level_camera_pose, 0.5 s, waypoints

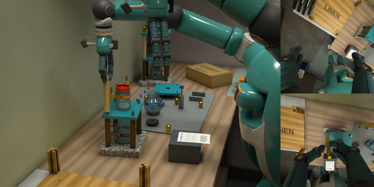R -125 406 1280, -1 100 0, 13 0 99, 10, tips 0 -13 145, 12 13 146, -12 14 146. L 35 235 919, 0 100 0, -16 0 99, 126, tips 0 75 145, 12 -74 147, -12 -74 147. Base. Camera 703, 0 34 94, 100 1 0
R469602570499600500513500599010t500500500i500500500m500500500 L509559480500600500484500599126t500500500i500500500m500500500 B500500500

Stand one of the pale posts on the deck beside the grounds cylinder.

R468606569499600503513497599000t500520490i500484493m500483493
